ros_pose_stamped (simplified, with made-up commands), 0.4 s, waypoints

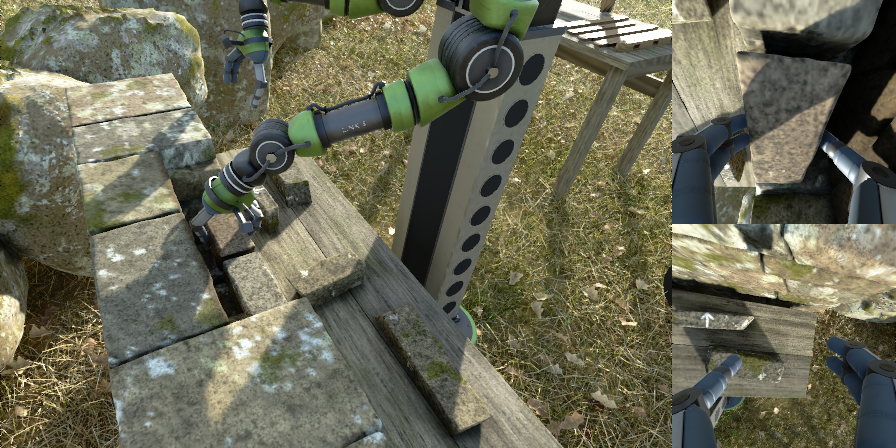R 325 -334 928, 28 -13 -95, 22 -96 19, 94, tips 0 -56 145, 12 55 147, -12 54 147. L 487 22 806, 5 -29 -95, 100 1 5, 71, tips 0 43 145, 12 -45 147, -12 -45 147. Base. Camera 620 675 1389, -38 -65 -65, -88 46 5
right_pose: {position: {x: 0.3246, y: -0.3336, z: 0.9284}, orientation: {x: 0.980, y: 0.123, z: 0.134, w: 0.081}}
right_gripper: {position: 0.0939}
right_thumb: {thumb_x: 0.0000, thumb_y: -0.0564, thumb_z: 0.1451}
right_index: {index_x: 0.0115, index_y: 0.0546, index_z: 0.1468}
right_middle: {middle_x: -0.0115, middle_y: 0.0545, middle_z: 0.1469}
left_pose: {position: {x: 0.4873, y: 0.0216, z: 0.8063}, orientation: {x: 0.698, y: 0.700, z: -0.086, w: 0.124}}
left_gripper: {position: 0.0712}
left_thumb: {thumb_x: 0.0000, thumb_y: 0.0433, thumb_z: 0.1450}
left_index: {index_x: 0.0115, index_y: -0.0452, index_z: 0.1467}
left_middle: {middle_x: -0.0115, middle_y: -0.0447, middle_z: 0.1468}
base: {forward: 0.0000, left: 0.0000, turn_left: 0.000}

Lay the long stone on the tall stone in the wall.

right_pose: {position: {x: 0.3248, y: -0.3333, z: 0.9287}, orientation: {x: 0.980, y: 0.124, z: 0.134, w: 0.081}}
right_gripper: {position: 0.0938}
right_index: {index_x: 0.0115, index_y: 0.0550, index_z: 0.1466}
right_middle: {middle_x: -0.0115, middle_y: 0.0550, middle_z: 0.1466}
left_pose: {position: {x: 0.4860, y: 0.0227, z: 0.8055}, orientation: {x: 0.698, y: 0.700, z: -0.085, w: 0.123}}
left_gripper: {position: 0.0939}
left_thumb: {thumb_x: 0.0000, thumb_y: 0.0564, thumb_z: 0.1452}
left_index: {index_x: 0.0115, index_y: -0.0544, index_z: 0.1468}
left_middle: {middle_x: -0.0115, middle_y: -0.0549, middle_z: 0.1468}
base: {forward: 0.0000, left: 0.0002, turn_left: 0.001}
